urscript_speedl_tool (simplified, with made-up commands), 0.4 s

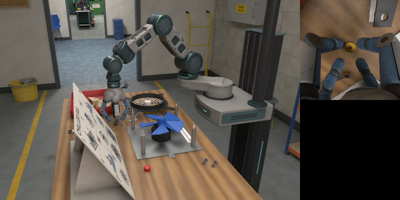R -168 560 1138, 0 100 0, 25 0 -97, 41, tips 0 -30 157, 30 0 157, 0 30 157, -30 0 157. Base. Camera 597, 0 38 92, 100 1 0

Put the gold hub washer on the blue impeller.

speedl(in_tool([0.000, 0.001, 0.042, 0.00, 0.00, 0.00]), a=5)
rq_move(189)
set_thumb([0.000, 0.000, 0.000])
set_index([0.000, 0.000, 0.000])
set_middle([0.000, 0.000, 0.000])
set_ring([0.000, 0.000, 0.000])
set_base([0.000, 0.000, 0.000])
